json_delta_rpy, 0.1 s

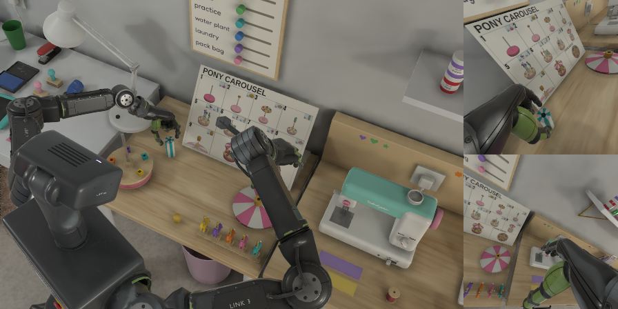R 484 -129 360, 0 0 -100, 100 0 0, 96, tips 15 -12 123, 21 106 124, 4 106 125, -13 107 122, -28 104 102. L 519 343 44, -8 -36 -93, -98 21 0, 28, tips 15 -17 125, 15 -77 125, 7 -44 74, -10 -40 66, -21 -39 59. Base. Camera -104 -564 1329, 45 43 -78, 72 -69 3

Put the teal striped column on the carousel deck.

{"left": {"position": {"x": 0.1, "y": -0.2, "z": -4.2}}}
